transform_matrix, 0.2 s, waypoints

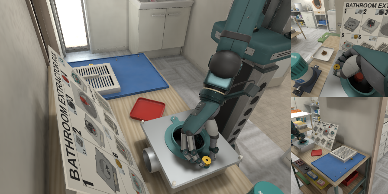R 573 395 101, -1 62 -79, 98 -16 -14, 19, tips 13 29 125, 21 62 125, 5 63 124. Base. Camera 837 544 496, -38 -67 -64, -89 45 5
matrix: 0.211 0.977 -0.009 0.573 0.770 -0.160 0.617 0.395 0.602 -0.138 -0.787 0.101; gripper: 0.019; thumb: 0.013 0.029 0.125; index: 0.021 0.062 0.125; middle: 0.005 0.063 0.124
base: 0.000 0.000 0.000

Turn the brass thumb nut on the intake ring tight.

matrix: -0.398 0.916 -0.055 0.573 0.902 0.401 0.158 0.399 0.167 0.013 -0.986 0.101; gripper: 0.028; thumb: 0.014 0.025 0.125; index: 0.021 0.068 0.125; middle: 0.005 0.068 0.125
base: 0.001 0.000 0.000
